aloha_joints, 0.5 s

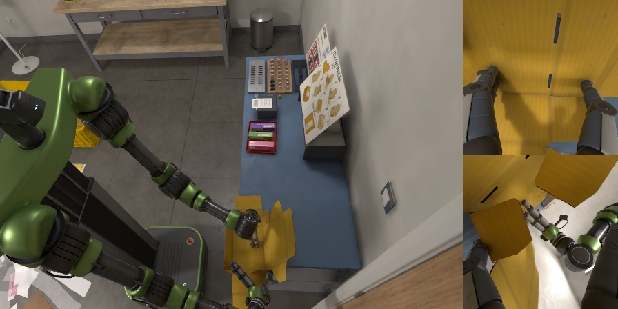R joints 16 22 57 -120 75 17, 587 -148 889, -18 96 -21, -83 -3 56, 126, tips 0 -92 135, 12 102 129, -12 102 129. L joints -28 27 61 -38 -100 -63, 590 30 817, 12 -2 -99, 2 100 -1, 126, tips 0 75 145, 12 -75 147, -12 -75 146. Torso joints 668. Base. Camera 620 -424 2155, -10 54 -83, 100 4 -9
[-0.492, 0.470, 1.059, -0.662, -1.744, -1.094, 1.00, 0.000, 0.075, 0.145, 0.012, -0.075, 0.147, -0.012, -0.075, 0.146, 0.285, 0.390, 0.997, -2.096, 1.304, 0.294, 1.00, 0.000, -0.092, 0.135, 0.012, 0.102, 0.129, -0.012, 0.102, 0.129, 0.668, 0.000, 0.000, 0.000]

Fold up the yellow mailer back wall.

[-0.502, 0.482, 1.010, -0.686, -1.738, -1.065, 0.94, 0.000, 0.074, 0.146, 0.012, -0.058, 0.152, -0.012, -0.074, 0.147, 0.296, 0.362, 1.007, -2.015, 1.308, -0.201, 1.00, 0.000, -0.085, 0.139, 0.012, 0.104, 0.128, -0.012, 0.104, 0.128, 0.667, 0.000, 0.000, 0.000]
